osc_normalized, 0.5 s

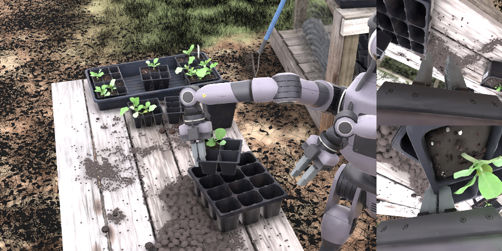R 476 -487 162, 33 35 -88, -39 90 21, 8. L 455 -170 220, 31 -43 -85, 53 82 -22, 26. Camera 1716 275 1289, -69 -45 -56, -53 85 -2

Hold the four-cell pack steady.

[0.212, 0.729, -0.007, 0.003, 0.003, 0.456, 1.00, 0.000, 0.000, 0.000, 0.000, 0.000, 0.000, 0.45]
